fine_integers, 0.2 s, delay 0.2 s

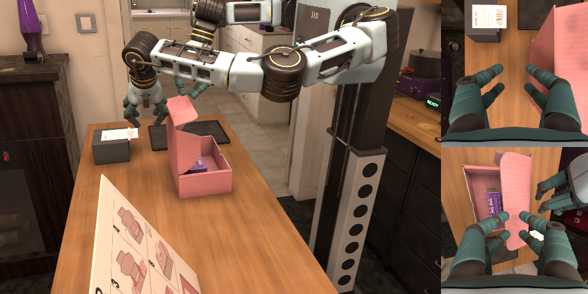R 481 42 263, 31 13 -94, 95 0 32, 15, tips 18 -16 131, 19 15 131, -19 15 131, -19 -16 131. L 597 68 207, 0 -47 -88, -100 1 0, 35, tips 18 25 131, 19 -26 131, -19 -26 131, -19 26 131. Base. Camera 624 974 570, -22 -86 -45, -97 24 1
48057,4179,26330,20821,21186,4816,1482,1832,-1583,13091,1857,1519,13060,-1857,1546,13074,-1857,-1572,13097,59703,6800,20693,19417,-19567,4811,3500,1842,2541,13119,1857,-2579,13139,-1857,-2570,13114,-1857,2565,13137,0,0,0

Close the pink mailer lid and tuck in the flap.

49053,4441,26379,20797,21153,4959,1448,1905,-1564,13086,1857,1452,13076,-1857,1554,13069,-1857,-1580,13093,59659,6629,20707,19414,-19575,4814,3484,1842,2589,13121,1857,-2631,13142,-1857,-2548,13115,-1857,2543,13138,5,-11,1
